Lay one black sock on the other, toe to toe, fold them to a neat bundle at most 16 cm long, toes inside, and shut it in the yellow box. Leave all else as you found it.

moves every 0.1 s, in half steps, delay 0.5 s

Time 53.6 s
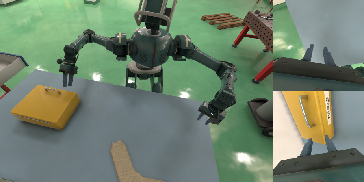C549 R395646385488579440515561578041e407618491 L599657335500600500420500561034e637614397

hold
hold
hold
hold
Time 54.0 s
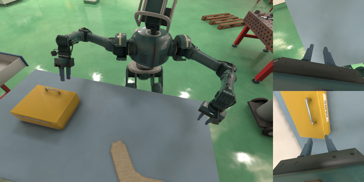C549 R396637387491587451517550585041e403614485 L599657335500600500420500561034e637614397

hold
hold
hold
hold
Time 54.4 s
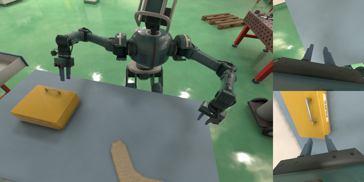C549 R396637387491587451517550585041e403614485 L599656334500600500420500561034e637614397

hold
hold
hold
hold
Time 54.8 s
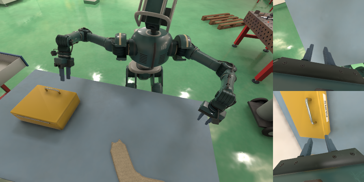C549 R396637387491587451517550585041e403614485 L599657334500600500420500561034e637614397

done
